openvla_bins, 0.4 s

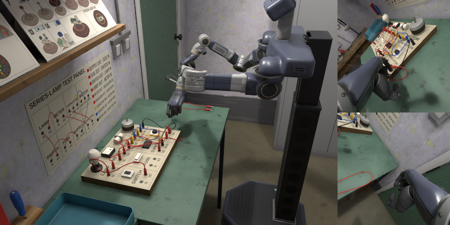R 116 -238 1843, 5 86 50, -99 12 -10, 10, tips 17 29 106, 17 65 108, 6 44 74, -10 40 66, -22 39 59. L 30 17 1552, 6 87 49, 54 -44 72, 25, tips 16 -19 106, 16 -74 108, 6 -43 74, -10 -40 66, -21 -39 60. Base. Camera 874, -5 -87 -50

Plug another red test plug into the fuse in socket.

128 128 128 128 128 128 27 128 128 128 128 128 128 128 128 128 128 128 128 128 128 128 125 145 136 128 128 128 67 128 128 128 128 128 128 128 128 128 128 128 128 128 128 128 128 128 128
